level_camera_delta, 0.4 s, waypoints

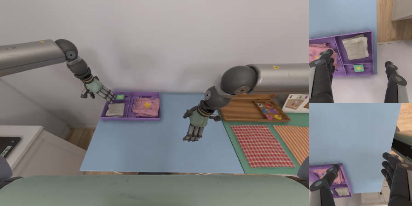R 168 486 228, -18 98 0, -2 0 -100, 107, tips 0 -63 145, 23 62 147, 0 62 147, -23 62 147. L -331 496 432, 8 100 4, -97 7 22, 126, tips 0 73 146, 23 -74 147, 0 -74 147, -23 -74 147. Base. Head 0 52. Camera 1451, 0 79 62, 100 0 0

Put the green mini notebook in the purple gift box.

R500500500500500500519t500489500i500512500m500512500r500512499 L481487428499515497500t500503499i500500500m500501500r500501500 B500500500
